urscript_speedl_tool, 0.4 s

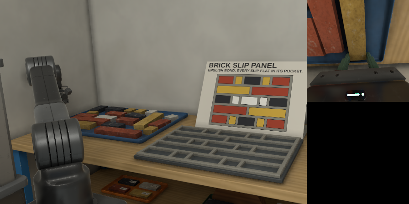R -471 412 1594, 0 100 0, -47 0 -88, 50. Base. Camera 440, -1 22 98, 100 6 0

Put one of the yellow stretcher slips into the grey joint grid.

speedl(in_tool([0.000, 0.012, -0.002, 0.00, 0.00, 0.00]), a=5)
rq_move(107)
set_base([0.000, 0.000, 0.000])
